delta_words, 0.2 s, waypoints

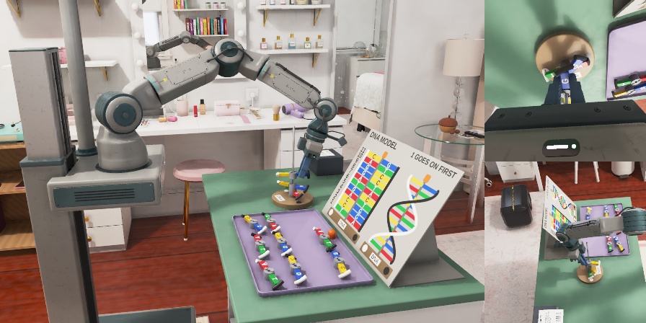R 189 467 1340, -31 95 2, -3 1 -100, 13. Base. Camera 1319, -1 30 95, 100 2 0

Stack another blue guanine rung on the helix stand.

R down 17 tipaway 0 close 13 B500500500
